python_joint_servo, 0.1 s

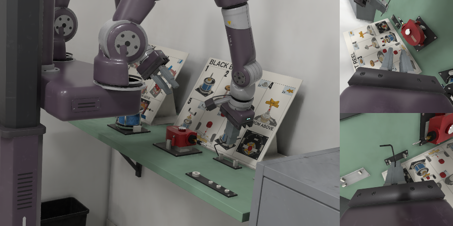R joints 20 22 45 95 59 26 -70, 419 -230 91, 19 33 -92, 7 93 35, 2. L joints 1 7 49 111 102 45 -69, 399 42 185, 33 -68 -65, -33 56 -76, 22. Torso joints 703. Base. Camera -615 -1272 511, 59 77 -24, 80 -59 8
right.servo_j([0.351, 0.379, 0.791, 1.653, 1.030, 0.458, -1.216])
right.gripper.move(0.002)
left.servo_j([0.023, 0.115, 0.849, 1.944, 1.787, 0.788, -1.210])
left.gripper.move(0.022)
torso.move(0.703)
base.move(0.000, 0.000, 0.000)

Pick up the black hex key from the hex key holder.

right.servo_j([0.315, 0.421, 0.699, 1.728, 1.097, 0.534, -0.842])
right.gripper.move(0.000)
left.servo_j([-0.065, 0.102, 0.953, 1.843, 1.800, 0.820, -1.532])
